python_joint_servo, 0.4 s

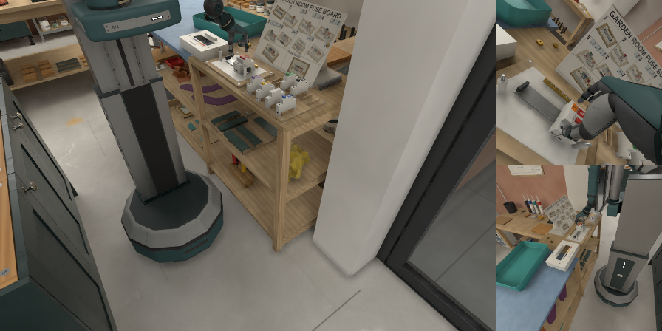R joints -90 53 122 -32 0, 44 475 961, 0 0 -100, 0 100 0, 38, tips 15 11 124, 15 83 125, 7 43 69. Torso joints 861. Base. Camera 1148 -214 1486, -61 39 -68, 56 82 -3
arm.servo_j([-1.572, 0.923, 2.134, -0.564, 0.004])
arm.gripper.move(0.038)
arm.move_thumb(0.015, 0.011, 0.124)
arm.move_index(0.015, 0.083, 0.125)
arm.move_middle(0.007, 0.043, 0.069)
torso.move(0.861)
base.move(0.000, 0.000, 0.000)

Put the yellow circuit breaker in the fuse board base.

arm.servo_j([-1.571, 0.871, 2.299, -0.676, 0.003])
arm.gripper.move(0.037)
arm.move_index(0.015, 0.084, 0.125)
arm.move_middle(0.007, 0.044, 0.074)
